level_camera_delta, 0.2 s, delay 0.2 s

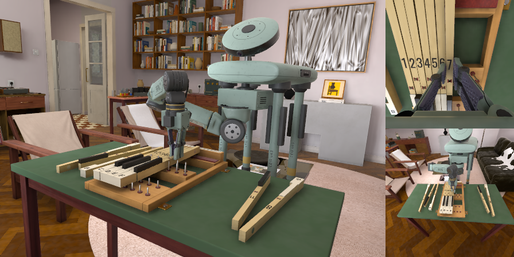R -50 260 928, 3 100 3, 84 0 -54, 14. Base. Camera 1229, 1 18 98, 100 -4 0

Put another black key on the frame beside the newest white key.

R499500499500500500510
